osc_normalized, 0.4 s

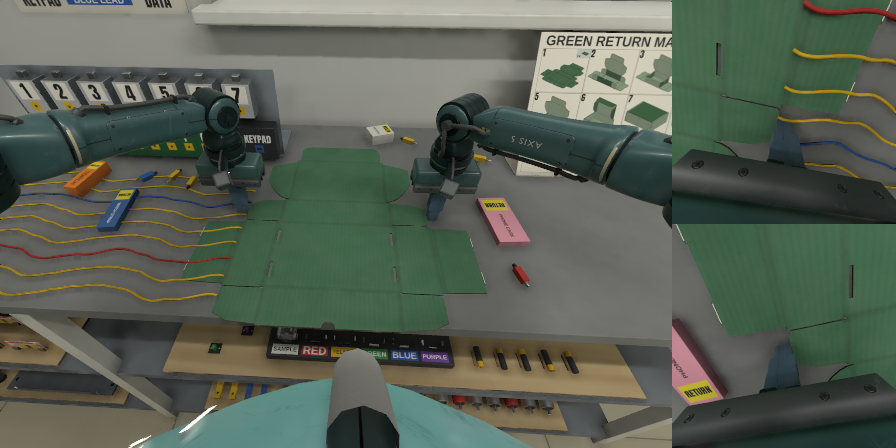R 575 -164 12, 2 0 -100, -2 100 0, 0. L 571 227 12, 0 0 -100, 0 100 0, 0. Base. Head 3 46. Camera 109 5 447, 70 4 -71, 6 -100 0

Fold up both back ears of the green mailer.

[-0.003, 0.031, 0.078, 0.000, 0.000, 0.000, 1.00, 0.001, -0.034, 0.079, 0.000, 0.000, 0.000, 0.99, 0.000, 0.000, 0.000, 0.000, 0.000]
